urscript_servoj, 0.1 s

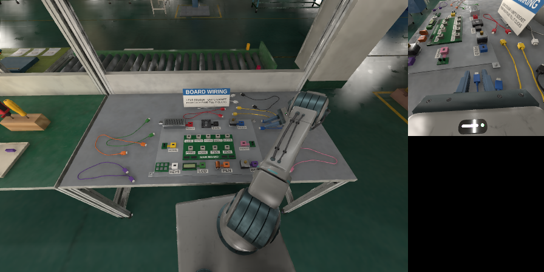R joints 43 69 -11 61 51 97 33, 531 -311 46, 16 83 -53, 98 -19 0, 27. Torso joints 505. Base. Camera -3 138 709, 60 -10 -79, -16 -99 0
servoj([0.7571, 1.2030, -0.1921, 1.0718, 0.8834, 1.6994, 0.5845])
rq_move(192)
set_torso([0.505])
set_base([0.000, 0.000, 0.0000])

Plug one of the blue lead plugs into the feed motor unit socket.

servoj([0.7536, 1.2259, -0.1839, 1.0740, 0.8889, 1.6825, 0.5738])
set_base([0.000, 0.000, -0.0001])
